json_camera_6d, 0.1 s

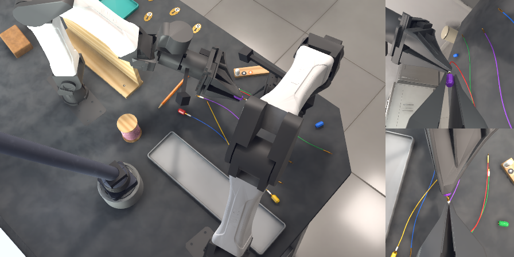R 132 -65 1094, -40 30 87, 29 -86 42, 2. L 99 -74 1098, 93 37 9, -30 57 76, 11. Camera 1073, -9 -45 -89
{"right": {"position": [0.132, -0.065, 1.094], "rotation": [-0.870, -0.424, -0.252, 0.294, -0.856, 0.424], "gripper": 0.002}, "left": {"position": [0.099, -0.074, 1.098], "rotation": [-0.229, 0.734, -0.640, -0.298, 0.573, 0.764], "gripper": 0.011}}

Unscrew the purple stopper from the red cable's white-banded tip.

{"right": {"position": [0.132, -0.066, 1.094], "rotation": [-0.869, -0.424, -0.254, 0.294, -0.857, 0.424], "gripper": 0.000}, "left": {"position": [0.099, -0.074, 1.098], "rotation": [-0.184, 0.639, -0.747, -0.332, 0.675, 0.659], "gripper": 0.008}}
